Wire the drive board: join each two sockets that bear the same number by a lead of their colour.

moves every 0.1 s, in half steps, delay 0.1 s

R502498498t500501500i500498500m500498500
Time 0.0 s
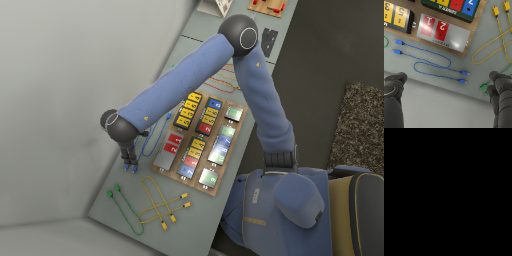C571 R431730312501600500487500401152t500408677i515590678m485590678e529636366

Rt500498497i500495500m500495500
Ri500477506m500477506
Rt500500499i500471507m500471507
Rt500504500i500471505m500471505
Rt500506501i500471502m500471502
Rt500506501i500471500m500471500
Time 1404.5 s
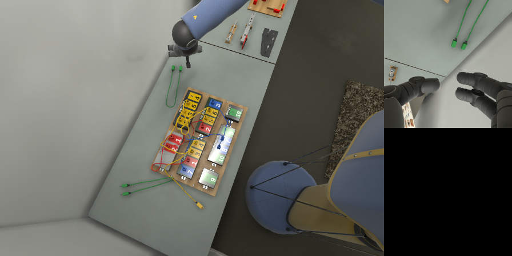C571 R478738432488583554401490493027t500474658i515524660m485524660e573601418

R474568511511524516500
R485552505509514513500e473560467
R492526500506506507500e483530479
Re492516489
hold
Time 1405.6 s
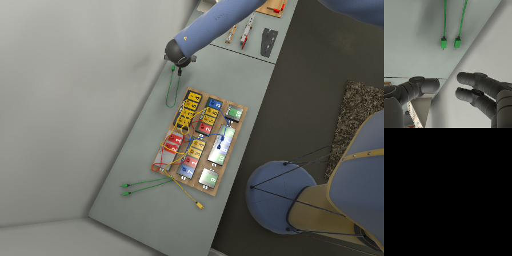C571 R472753435488578561402479508027t500474658i515524660m485524660e565620409

R487588498t500503499i500497499m500497499e500600478
R491582498t500499501i500500501m500500501
R493564497t500500501
R495546497
R497534495
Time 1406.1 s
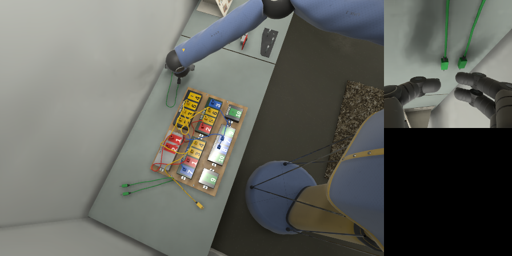C571 R469774436489578561402480508024t500476658i515522660m485522660e565641405

R498516498
hold
hold
hold
hold
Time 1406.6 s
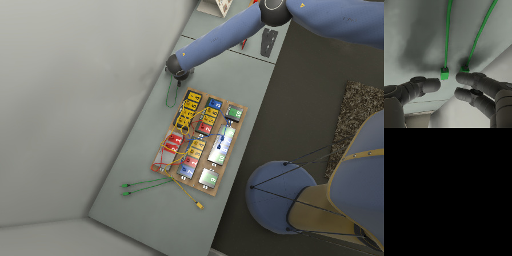C571 R469779435488578561402480508024t500476659i515522661m485523661e565645403

R502496498
hold
R502494498
hold
R502496498
hold
R502500498
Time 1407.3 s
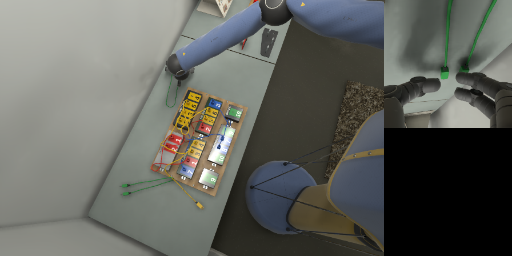C571 R469779435488578561402479507024t500476659i515522661m485523661e565645403

R502510498
R502520498
R502522498
R502514500
R502510502
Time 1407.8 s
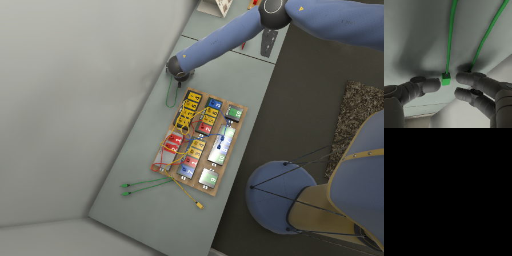C571 R469783436488578561402480508024t500476659i515522661m485523661e565648402

R503506504
R502504502
R502500502
R502502500
R500504498
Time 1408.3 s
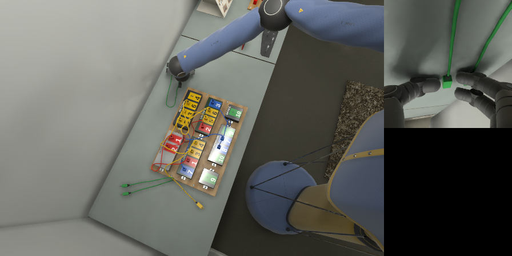C571 R469784437488578561402479508024t500476659i515522660m485523661e565650401

Ri500501500
hold
hold
R502500498t500505501i500496501m500494500
R502496498
Rt500504500
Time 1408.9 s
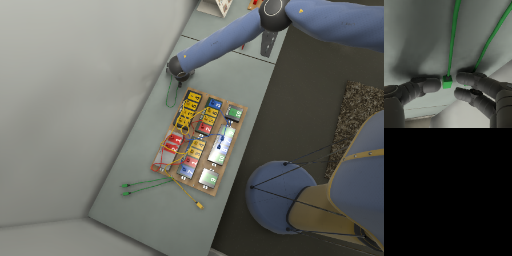C571 R469785437488578561402479508021t500478659i515522660m485520661e565650401

Rt500504499i500495500m500494499
Ri500495500m500494499
Rt500503500i500495500m500495500
Rt500503500i500495500m500495500
Rt500503500i500495500m500495500
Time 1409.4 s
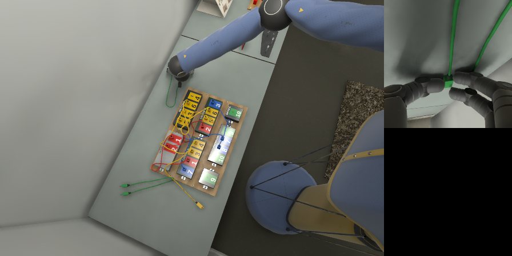C571 R469784437488578561402479508009t500483659i515517660m485512660e565650402

Rt500499500i500499500m500495500
Rt500501498i500498499m500499499
Rt500504497i500496498m500499498
Rt500507496i500494497m500497497
Rm500497498
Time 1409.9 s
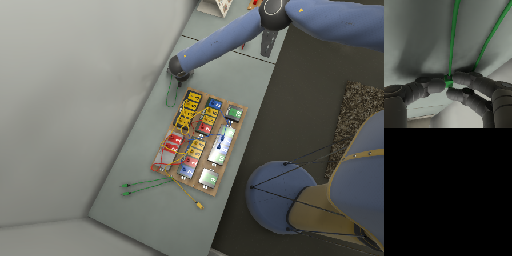C571 R469784437488578561402479508005t500485658i515516660m485508659e565650402

Rt500506497i500493497m500497499
R501498496t500511494i500488495m500495497
R501494496t500516490i500484492m500491495
R501490496i500483492m500491495
R502488498t500515490i500481490m500494497
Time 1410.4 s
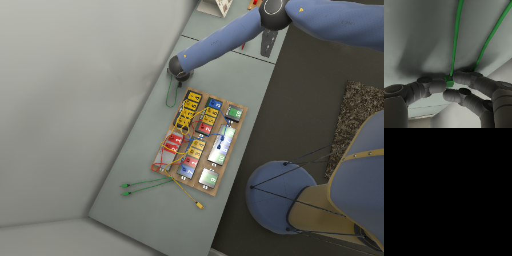C571 R469784437488578561402479507000t500487658i515518661m485501655e565649402

R502484498t500511494i500482491m500497500e493494493
R502480498t500508496i500486493m500500501
R500476498t500507497i500487494m500501502
R500470498m500501501
R502464498t500508496i500487494
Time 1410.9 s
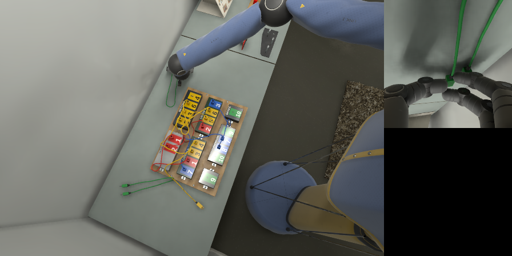C571 R469780437488578561402479507000t500488658i515518662m485501656e565646403

R502460498
R502466498
hold
hold
hold
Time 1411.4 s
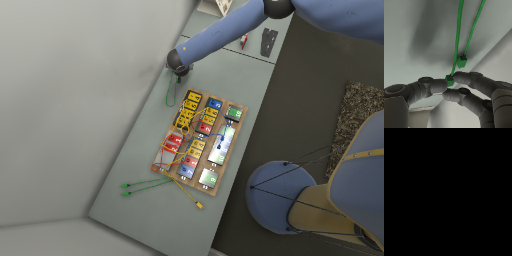C571 R469773437488578561402479507000t500488658i515518663m485501657e566641406

hold
R502466498496500501500
R504436497490500502500e515454532
R504412501480500504500t500509495i500485493m500498500e531434553
R506406501471502506500t500511493i500484492m500497499e551434569
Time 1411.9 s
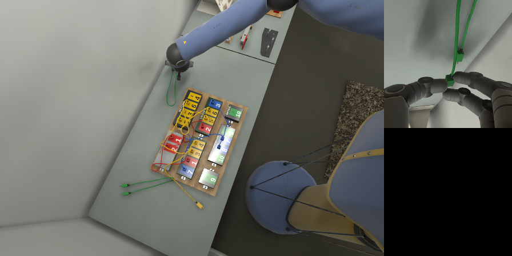C571 R470766437487581558403479508000t500488658i515518663m485501657e568636410

R505406505465502507500t500513492i500482491m500495498e559440572
R507418503461502508500t500514490i500481489m500494496e565454568
R505422503461502508500t500516489i500479488m500493496e566462562
R505428503461502508500t500518488i500477487m500492495e562474555
R505430503461500510500e559484551
